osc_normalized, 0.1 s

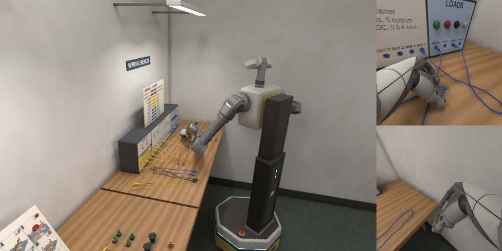R 483 -399 183, 34 49 -80, 82 -58 0, 12, tips 16 30 122, 18 71 124, 7 47 80, -11 44 71. L 644 122 23, 20 -56 -80, -94 -34 0, 12, tips 16 -31 122, 18 -71 123, 7 -47 80, -11 -43 71. Base. Camera -795 1497 932, 67 -64 -37, -69 -73 2

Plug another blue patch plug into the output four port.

[0.000, 0.000, 0.000, 0.000, 0.000, 0.000, 0.76, 0.000, 0.000, 0.000, 0.000, 0.000, 0.000, 0.000, 0.000, 0.000, 0.000, 0.000, 0.000, 0.003, -0.002, -0.030, 0.000, 0.000, 0.000, 0.77, 0.000, 0.000, 0.000, 0.000, 0.000, 0.000, 0.000, 0.000, 0.000, 0.000, 0.000, 0.000, 0.000, 0.000, 0.000]
